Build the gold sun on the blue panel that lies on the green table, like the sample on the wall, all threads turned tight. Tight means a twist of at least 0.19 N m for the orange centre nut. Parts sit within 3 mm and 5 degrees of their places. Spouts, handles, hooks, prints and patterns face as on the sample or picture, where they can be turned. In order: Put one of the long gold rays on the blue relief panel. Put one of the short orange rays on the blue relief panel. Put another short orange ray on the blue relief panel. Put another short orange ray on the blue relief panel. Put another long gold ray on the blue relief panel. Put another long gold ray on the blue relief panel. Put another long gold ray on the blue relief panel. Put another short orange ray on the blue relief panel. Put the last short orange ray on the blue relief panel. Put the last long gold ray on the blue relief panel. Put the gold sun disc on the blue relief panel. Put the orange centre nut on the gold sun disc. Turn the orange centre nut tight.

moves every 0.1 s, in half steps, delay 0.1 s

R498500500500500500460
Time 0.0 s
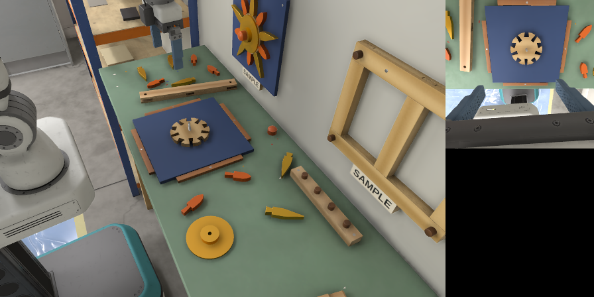C545 R468599425500600500550500414110e384519390

R495500507500504500460
R490500517500512500460
R477500539500524500460
R463502566500538500460
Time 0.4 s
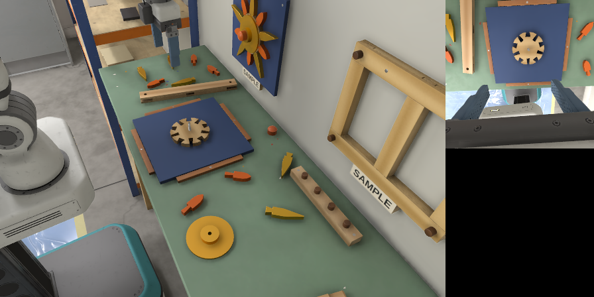C545 R467599428500600500545500411092e384519391

R453512591500552500460
R445524608500564500460
R440540617500570500465
R437556621500572498500
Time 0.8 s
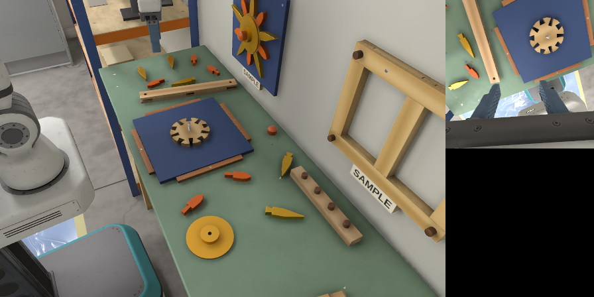C545 R457602448500600499506499400056e385519393

R437572621502572498500
R437584621502570500500
R437592621502570500500
R439594621502572500500
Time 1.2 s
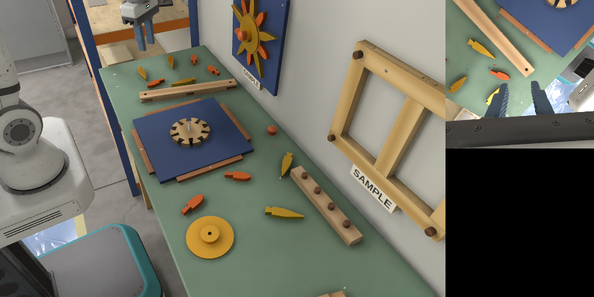C545 R444618474500600499455499410035e392521404

R440592615502570500500
R443586609502564500500
R453576591502554498500
R465562568502540498500
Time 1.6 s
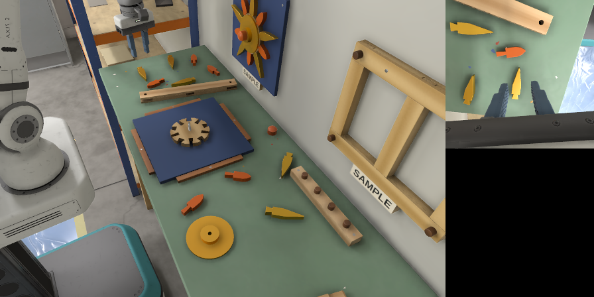C545 R432637498500600499419499442035e398528425

R479542539502526500500
R490526517
R497514504
R498506500502500500500
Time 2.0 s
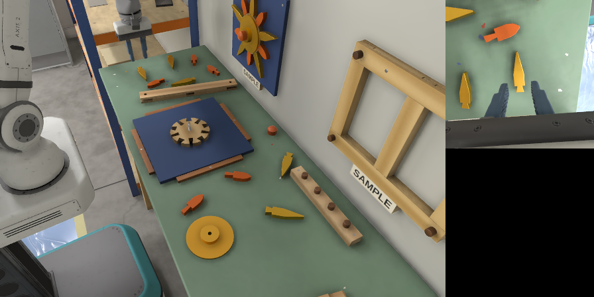C545 R428645505500600499410500456035e399533435

hold
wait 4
R498498498
hold
hold
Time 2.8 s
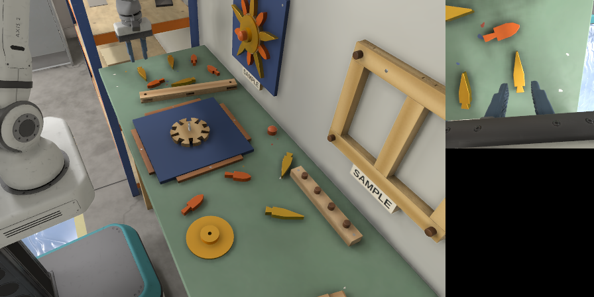C545 R428646505500600500410500456035e399533436

R498502500
R498510502
R497520504500502500500
R495528507
R495532509500502500500
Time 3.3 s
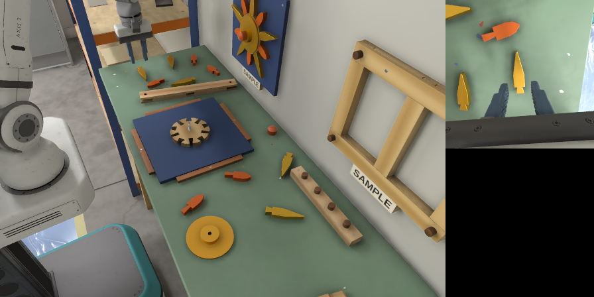C545 R428648506500600500410500456035e400534437

R495532507
R497530506
R498528502
R498524500
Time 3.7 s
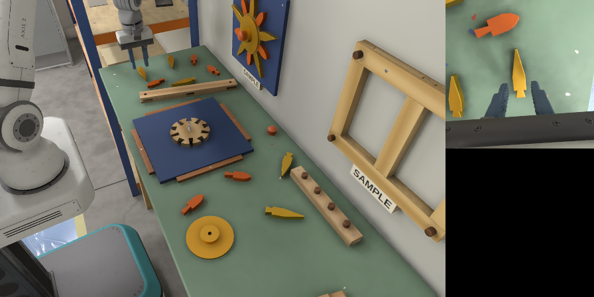C545 R428655508500600500410499457035e401537441

R498518500
R498512500
hold
hold
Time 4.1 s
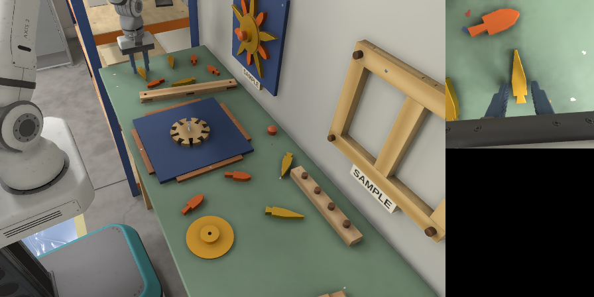C545 R428659508500600500410499457035e402538444

hold
R498500498500500500465
hold
hold
hold
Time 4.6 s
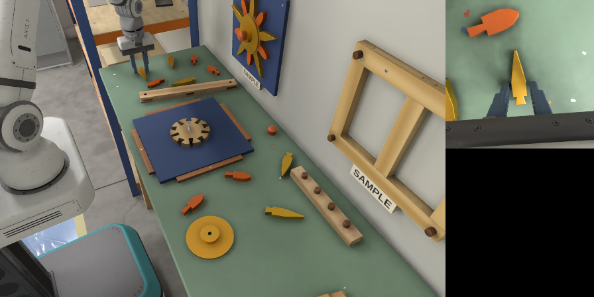C545 R427659508500600500410499457026e402538444

hold
hold
R498492500
R498480500
R500466498
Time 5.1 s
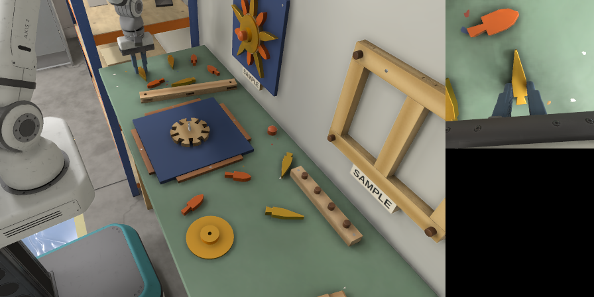C545 R427659508499600499410499457021e402538443

R505450493500498498500
R517450480500488500500
R532464460500476500500
R553484437500464500500
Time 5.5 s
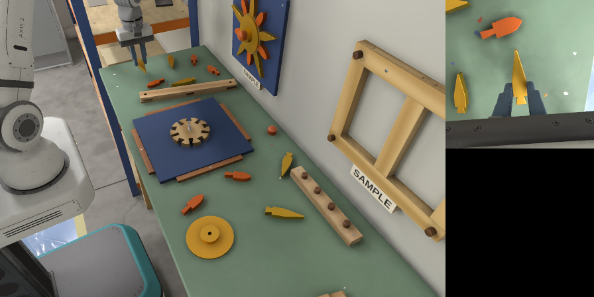C545 R429650506500600500411500454021e400534438

R570494417500450500500
R580498404500442500500
R584498398500440500500
R587500397498438500500
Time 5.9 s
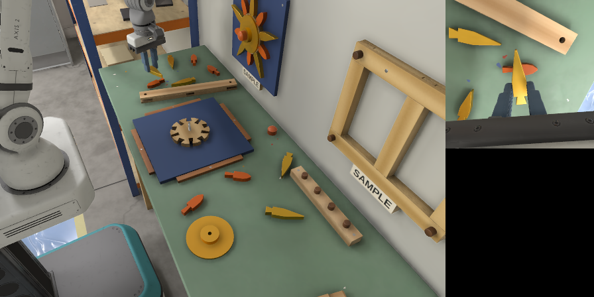C545 R443647490500600500432500427021e405531428

R587500397498438500500
R587500397500438500500
R587500397500438498500
R589498397500438498500
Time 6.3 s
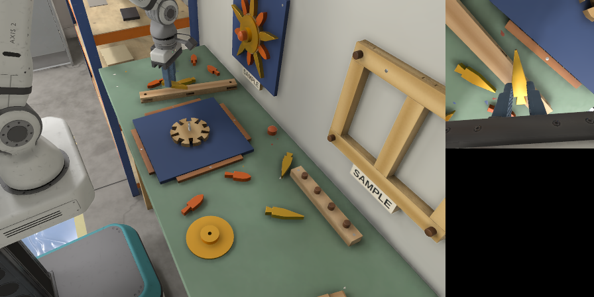C545 R462648468499600500471500404021e411529419

R589500397498436498500
R586500401498438500500
R581500406498442500500
R568500418500452500500
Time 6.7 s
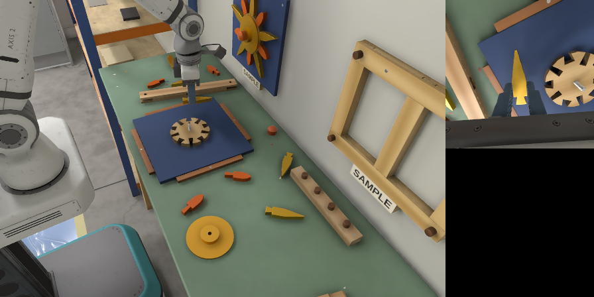C545 R481647447500600500516500401021e418529411

R551502438500464498500
R531506462498476498500
R515512482
R505510495
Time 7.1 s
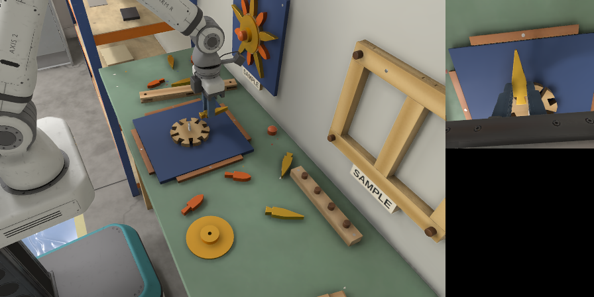C545 R492648433500600500543500410021e424531406

hold
R498500500
hold
hold
R498502498
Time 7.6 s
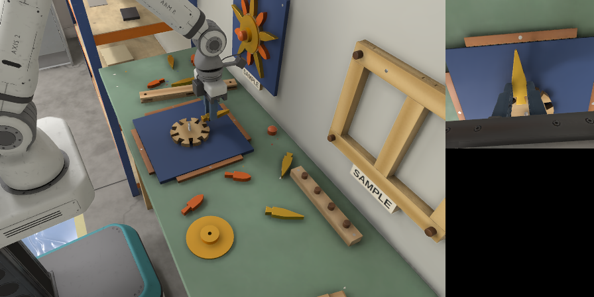C545 R493650433500600500544500410021e426532406

R501506494
R501510492
R501510492500502500500
R501508494
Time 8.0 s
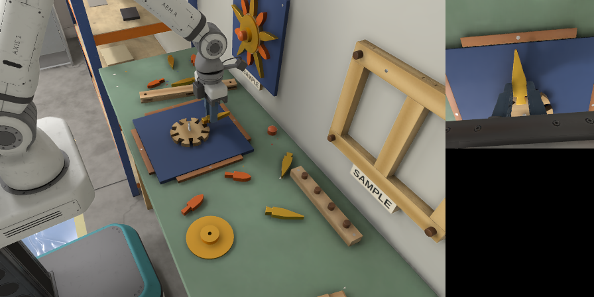C545 R493651432500600500544500410021e426532406

R501506496
R498504498
R498504498
R498504500
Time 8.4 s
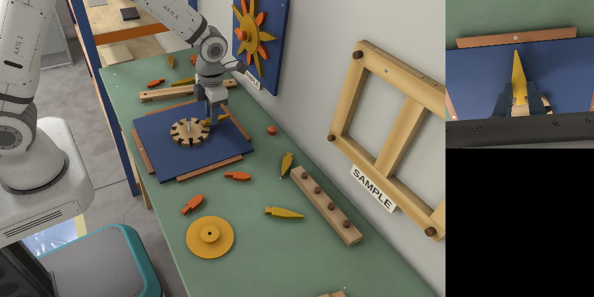C545 R494653431500600499543500410021e427533406

R498504500
R498502498
hold
R500502498
